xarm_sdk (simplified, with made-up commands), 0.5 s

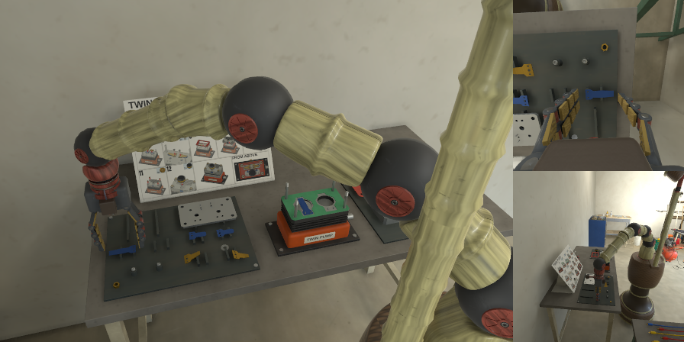R 480 641 851, 0 0 -100, -11 99 0, 82. Base. Camera -275 417 1582, 80 -12 -59, -15 -99 0
arm.set_servo_cartesian([479.5, 641.4, 851.2, 179.9, 0.1, -173.8])
arm.set_gripper_position(528)
base.move(0.0, 0.0, 0.0)

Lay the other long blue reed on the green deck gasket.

arm.set_servo_cartesian([478.7, 640.8, 833.5, 180.0, 0.1, -173.8])
base.move(0.1, -0.1, 0.0)
